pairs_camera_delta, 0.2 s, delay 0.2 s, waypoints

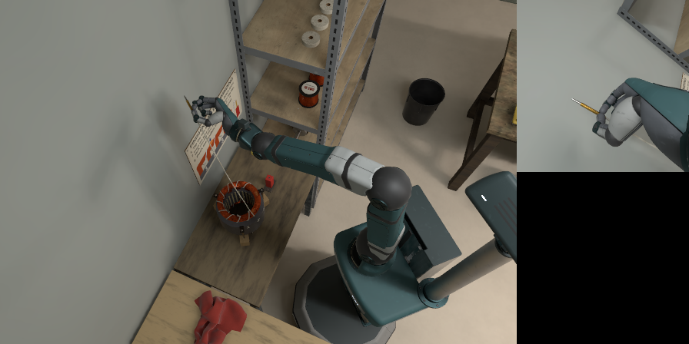R -192 -175 1130, -99 0 -10, -6 -84 54, 0, tips 18 36 106, 19 52 107, 7 45 63. Base. Camera 2517, -6 -47 -88

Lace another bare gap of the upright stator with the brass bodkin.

position x=-10 y=-21 z=-34 rotation rx=+0.0 ry=-0.2 rz=-0.1 thumb thumb_x=+0 thumb_y=+5 thumb_z=-2 index index_x=+1 index_y=-4 index_z=-2 | base forward=+0 left=+0 turn_left=+0.0
